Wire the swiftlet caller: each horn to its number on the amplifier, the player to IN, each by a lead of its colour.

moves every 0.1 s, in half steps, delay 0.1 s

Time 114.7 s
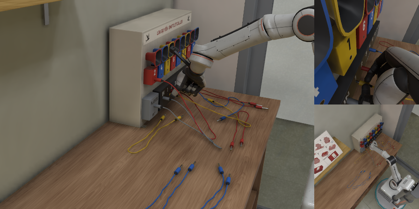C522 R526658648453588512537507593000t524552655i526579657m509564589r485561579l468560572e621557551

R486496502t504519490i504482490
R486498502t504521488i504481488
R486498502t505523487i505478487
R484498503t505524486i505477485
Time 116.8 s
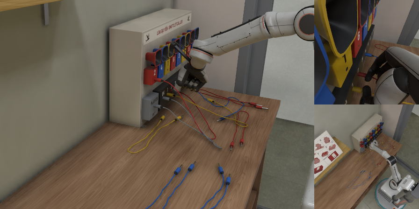C522 R532653652455588517546506589007t521546655i525586658m509562593r485559583l469558575e624555550

R581510548501516497500i500502499m500500509r500500505l501500504
R580514551503518496500m500499508r500501505l501501504
R578520552503518496500m500500503r500500503l501500502
R575522551504518498500m500500502r500500503l500500502
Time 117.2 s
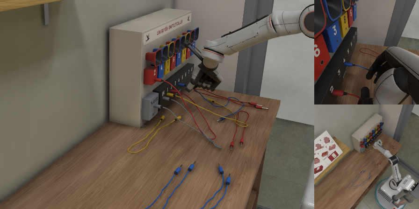C522 R550656663459588524556504583011t524544655i525590657m509562604r486559590l469557582e628555554

R576524552504518498500r500499502l501499502
R572526550503518496500r500499502
R566530546503518496500
R549528534503516496500
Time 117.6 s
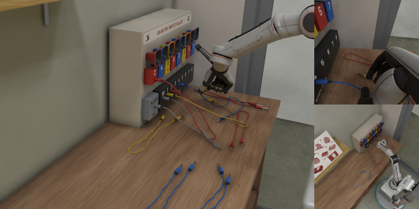C522 R566662675464588530567502575011t524544655i525590656m509562605r486558593l470556584e629557559

R533522522503514496500
R516512510
hold
hold
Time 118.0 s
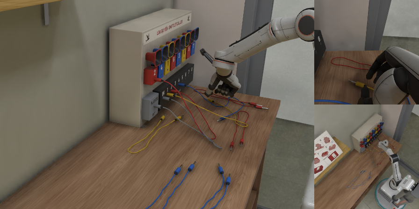C522 R572666680467588534572500569011t524544655i525590656m509562605r486557593l470556584e628559562

hold
hold
R498476501500492500500
R494450505500484500500
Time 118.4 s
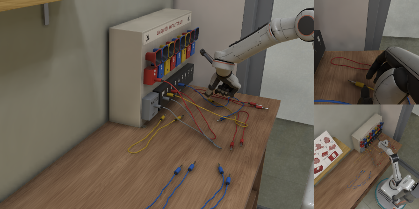C522 R572666680467588534572500570011t524544655i525590656m509562605r486557593l470556584e629559562

R489428510500476500500
R481420516500468500500
R479422517501466502500
R480428514501466502500
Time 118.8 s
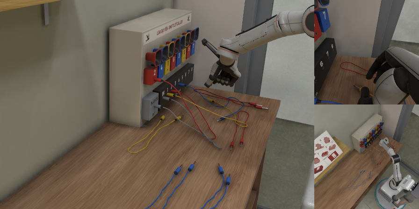C522 R568651683461588526556500583011t524544655i525590656m509562605r486557593l470556584e634555558

R482438509500466500500
R485446505500464500500
R489456501501464502500
R494464496501464502500
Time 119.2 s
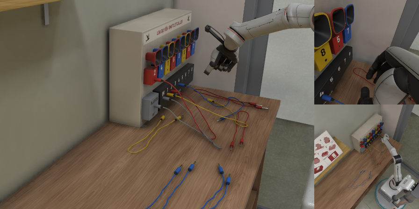C522 R564639684456589515533500595011t524544655i525590656m509562605r486557593l470556584e638553558

R497474490501466502500
R501482484501466502500
R506488480501466502500
R508494476499468503500
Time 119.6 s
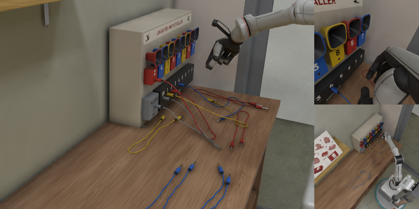C522 R563634681454589504507500600011t524544655i525590656m509562605r486557593l470556584e642551557

R512504470498466501500
R514512464498466501500
R520518457499464503500
R522522454499464503500
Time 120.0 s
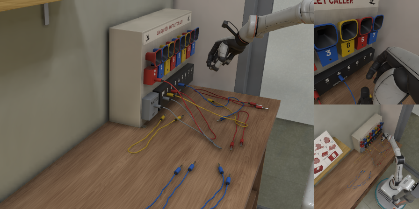C522 R565635674454589492482500598011t524544655i525590656m509562605r486557593l470556584e646550557

R527530450498464501500
R530538446498464501500
R533546440498464501500
R534550437498466501500
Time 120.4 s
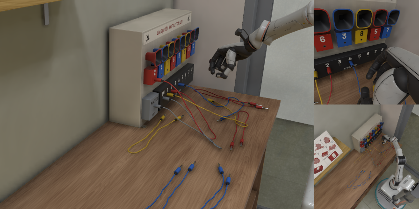C522 R572642663458589480456499590011t524544655i525590656m509562605r486557593l470556584e649550557

R538556435498466501500
R540562435498464501500
R538568435496464500500
R534568442496466500500
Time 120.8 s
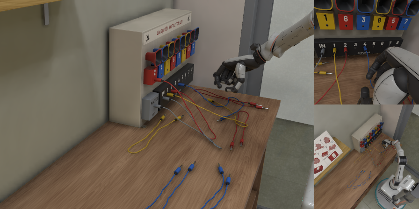C522 R580654649464589471434498575011t524544655i525590656m509562605r486557593l470556584e652551559

R526558457497472499500
R518542472497478499500
R508524485
R504508494497496499500
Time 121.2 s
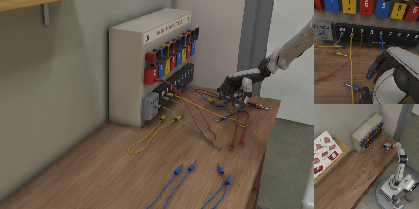C522 R585665641471589464421499562011t524544655i525590656m509562605r486557593l470556584e652553564

R500500496
hold
hold
hold
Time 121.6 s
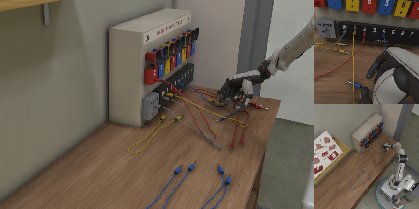C522 R585666640471588463421500561011t524544655i525590656m509562605r486557593l470556584e652553564

R493512495500508500500
R485524492500514500500
R482530491500516500500
R486532493500514500500
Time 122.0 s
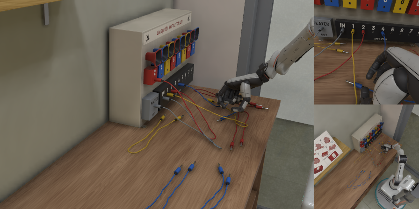C522 R582670640468588465426500567011t524544655i525590656m509562605r486557593l470556584e651553564

R490534494500508500500
R492534493500504500500
R489522487
R484510481
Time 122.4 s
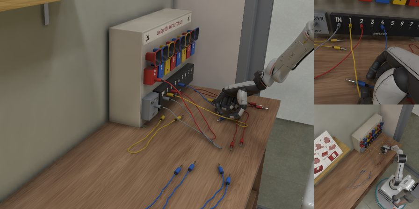C522 R580677638467588466429501570011t524544655i525590656m509562605r486557593l470556584e649555566

R489500485
hold
Rt501500500
hold
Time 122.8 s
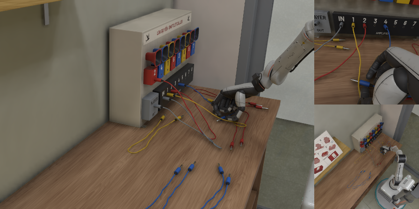C522 R579678636467588466429500570011t524544655i525590656m509562605r486557593l470556584e649554565

hold
hold
R500498500503500501500t500502500i500498500
Rt500505500i501495500
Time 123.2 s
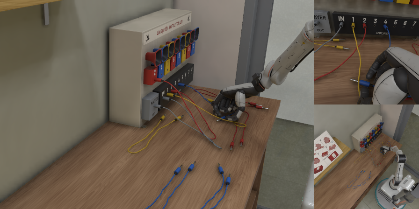C522 R578678636467588467429500570011t525544655i525590657m509562605r486557593l470556584e649554565

R501498497
Rt500504500i501495500
Ri500495500
Rt500502500i500495500
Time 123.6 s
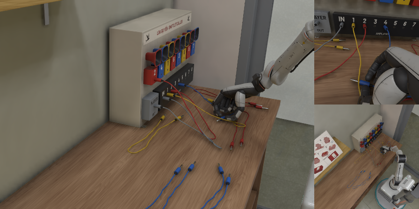C522 R579678636467588467429499570002t525549655i526583657m509562605r486557593l470556584e649554564

Rt500503500i500495500
Rt500504500i501495500
Rt500500499i500499499
Rt500503498i500497498r500500499
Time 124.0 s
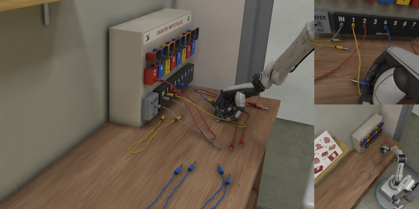C522 R579678636467588467429499570000t525550655i526580657m509562605r486557593l470556584e649554564

Rt500505498i500495498m500500496r500500497l500500497
Rt500505498r500500496l501500496
Rm500500495r500500496
Ri501496498m500500496r500501496l501501497
